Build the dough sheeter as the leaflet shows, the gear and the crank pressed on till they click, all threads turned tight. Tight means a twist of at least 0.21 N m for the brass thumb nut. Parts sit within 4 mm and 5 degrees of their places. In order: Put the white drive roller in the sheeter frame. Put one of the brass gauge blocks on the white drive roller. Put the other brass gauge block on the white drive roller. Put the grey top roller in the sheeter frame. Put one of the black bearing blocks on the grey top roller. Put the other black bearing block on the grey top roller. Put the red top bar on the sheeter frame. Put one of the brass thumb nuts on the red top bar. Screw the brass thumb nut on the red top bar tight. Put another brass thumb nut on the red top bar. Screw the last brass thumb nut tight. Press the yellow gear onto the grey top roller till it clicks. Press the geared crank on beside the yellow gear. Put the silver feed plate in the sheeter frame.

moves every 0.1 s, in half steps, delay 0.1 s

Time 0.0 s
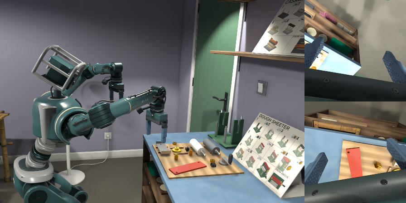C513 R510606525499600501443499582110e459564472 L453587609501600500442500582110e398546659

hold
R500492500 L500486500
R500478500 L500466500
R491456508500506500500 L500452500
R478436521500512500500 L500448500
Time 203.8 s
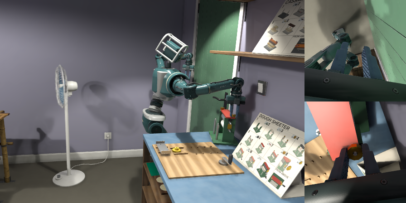C513 R638606635500600501596500473025e565567626 L593577861500600500595500467026e522533883

R500498500502578499500
R500498500502550499500
hold
hold
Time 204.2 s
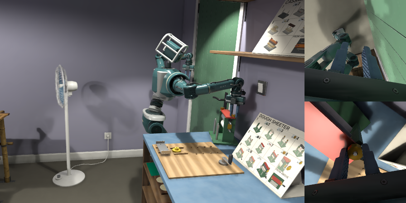C513 R638606635500600501579500439025e565567626 L593577861500600500595500467026e522533883

hold
R500498500502518499500
R500498500502530499500
R500498500500524500500
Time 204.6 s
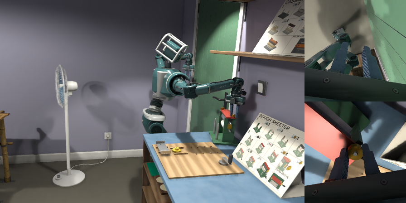C513 R638606635501600502573500432025e564567626 L593577861500600500595500467026e522533883

hold
hold
R500498500499502498513
hold
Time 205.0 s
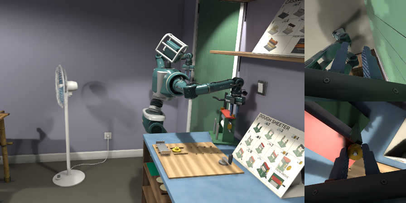C513 R638606635501600501570500429030e564567626 L593577861500600500595500467026e522533883

R500500500500502500500
hold
R500498500
R498486501
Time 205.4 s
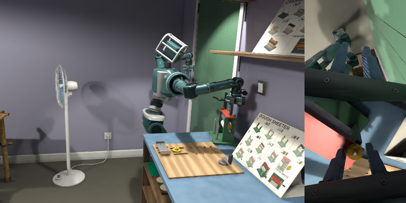C513 R638605635501600501570500428038e564567626 L593577861500600500595500467026e522533883

R497470499500498500500
R484452494500484504500
R469446489502466511500
R451470484503450515500
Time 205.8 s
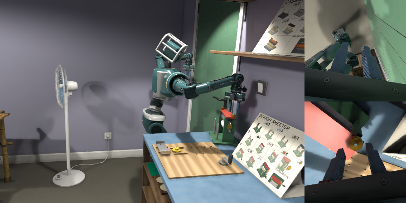C513 R634597634498600502578503437038e565567626 L593577861500600500595500467026e522533883

R442502480502440518500
R438522478500434519500
R438528478501432521503
R437530476503432519500e457480499
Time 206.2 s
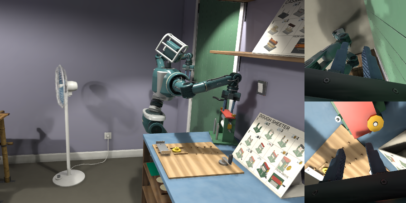C513 R622599629485599498597514479041e558565625 L593577861500600500595500467026e522533883

R436530475503434519500e452462503
R437528476504434521500e454452506
R437528476507432522500e459446510
R439528475510432522500e464438514
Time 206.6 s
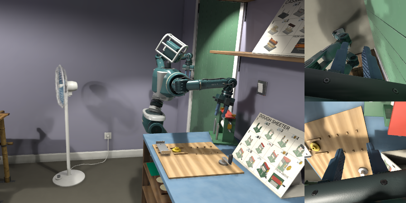C513 R609606624473596491592528526041e549556627 L593577861500600500595500467026e522533883

R439528475510434522500e466436517
R437528476512434523500e472454516
R437528476515434524500e473472513
R437530476517436527500
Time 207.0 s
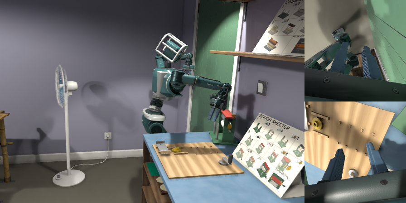C513 R596612619464592484564537568041e542546630 L593578861500600500595500467026e522533883

R437530476518438529500
R437528476520438530500
R439526475520440530500
R439526475521442532500
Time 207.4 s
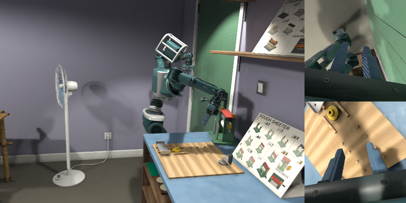C513 R582618614454586478519534592041e539543632 L593577861500600500595500467026e522533883

R440528477522442534500
R440528477522442534500
R439528475522444534500e492490505
R434534471523444532500
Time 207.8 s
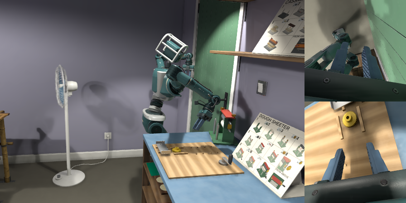C513 R570624609445578469473518594041e538540633 L593577861500600500595500467026e522533883

R431544466521446529500
R430556462515458524500
R436560463510474515500
R453550471504488507500
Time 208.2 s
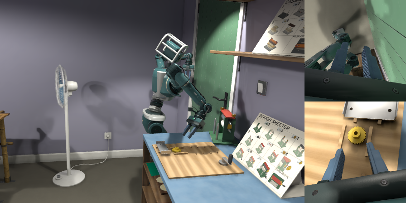C513 R555635601443572461444500583041e538539633 L593577861500600500595500467026e522533883

R472532482
R488516493
hold
hold
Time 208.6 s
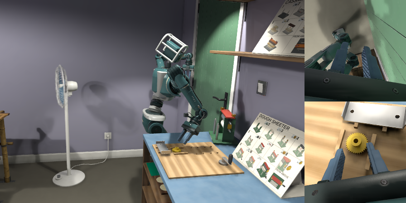C513 R551640599443572460443500582041e539540633 L593577861500600500595500467026e522533883

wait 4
R500502500
hold
hold
hold
R495504496
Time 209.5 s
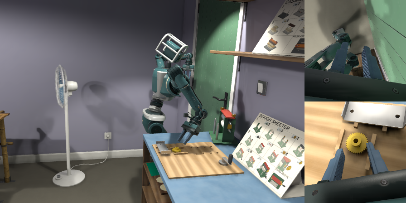C513 R551640599443572460443500582041e539540632 L593577861500600500595500467026e522533883

R487512492
R477522486499500503500
R472528482e503516493
R473530484498502501500
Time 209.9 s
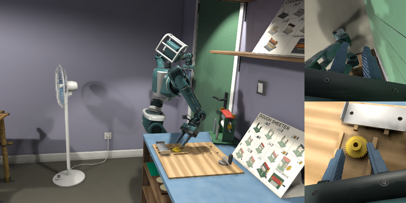C513 R547644596442571460443499582041e540542632 L593577861500600500595500467026e522533883

R479526485
R485518491
R491510494
hold
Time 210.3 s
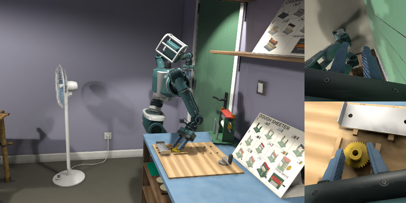C513 R544648594442571460444500583041e541544631 L593577861500600500595500467026e522533883

hold
R500500500
R500500500500500500469
hold
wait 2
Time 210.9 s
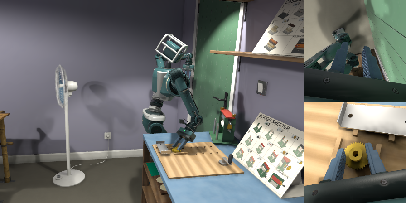C513 R544648594442571460444500583028e541544631 L593577861500600500595500467026e522533883

hold
hold
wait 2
R500486500
R503470501502498499500
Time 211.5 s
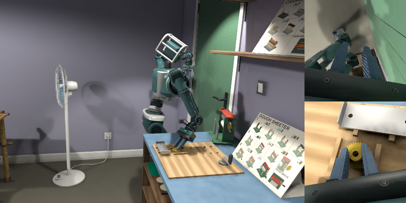C513 R544648594442571460444500583023e541544631 L593577861500600500595500467026e522533883

R517452504507494493500
R535446506515488486500
R549458509519482481500e454472525
R557478511522480479500
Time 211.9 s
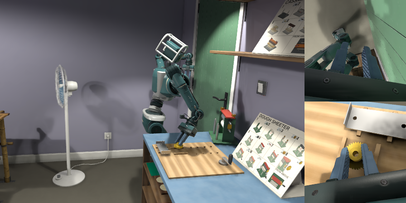C513 R549638594449577462438498579023e533536636 L593577861500600500595500467026e522533883

R561490510524480478500
R561492510525480476500
R561492513524478475500
R561490513524478475500
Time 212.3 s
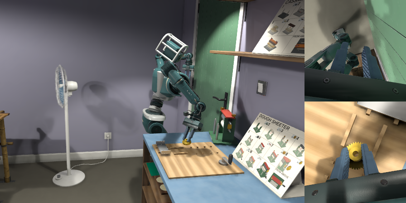C513 R561636597468590471427497568023e527536638 L593577861500600500595500467026e522533883

R561490513525478476500e474522500
R562490515525480476500e475530497
R562490515523480476500
R559488514523478476500
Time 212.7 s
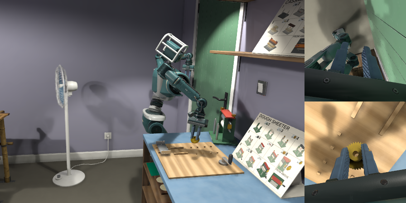C513 R575633600489598484417500556023e523541638 L593577861500600500595500467026e522533883

R561488513525478476500
R562488515525480476500
R560488516524480478500
R559486517524478478500
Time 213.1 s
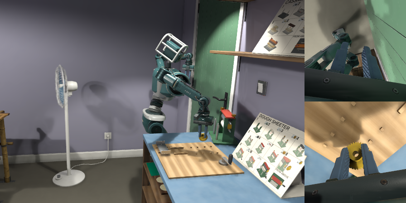C513 R587631603508600501410506543023e522549635 L593577861500600500595500467026e522533883

R560486516524478475500
R560486516524480475500
R560486516525480476500
R559484517524478478500
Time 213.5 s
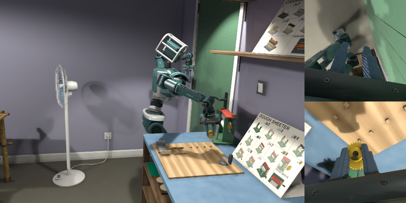C513 R600627607523595521406516530023e526557632 L593577861500600500595500467026e522533883

R559484517524478478500
R557484518523480476500
R557482515524480475500
R556482516525480476500
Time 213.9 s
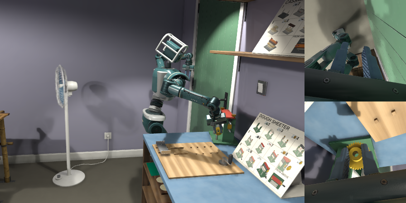C513 R612624610534584541406529519023e533565628 L593577861500600500595500467026e522533883

R557482515524478478500
R557482518524478478500
R557484522522480479500
R555486526520484480500
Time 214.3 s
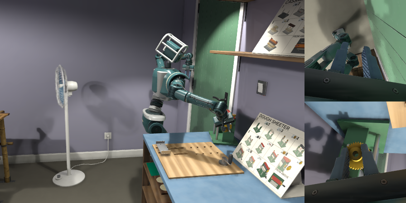C513 R624620614539569561410542511023e546571626 L593577861500600500595500467026e522533883

R543494527513490487500
R528500525
R513502516
R503500505500500500500
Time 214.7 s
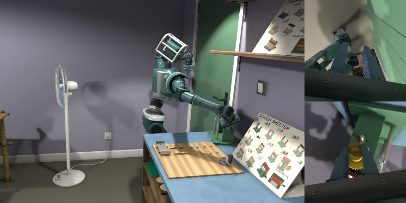C513 R632619619540561569413548508023e551572625 L593577861500600500595500467026e522533883

R500500500
hold
hold
R502498503
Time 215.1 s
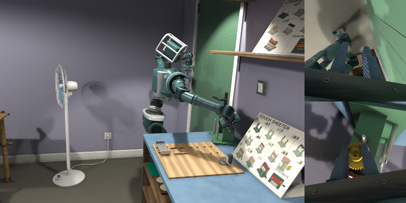C513 R632619619540561569413548508023e551572625 L593577861500600500595500467026e522533883

R504494509
R504494514
R504496517499500498500
R503498519
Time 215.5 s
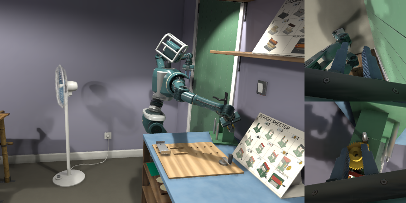C513 R633618622540561568413548508023e550572625 L593577861500600500595500467026e522533883

R503498519
R501498516
R500500512
R502500506
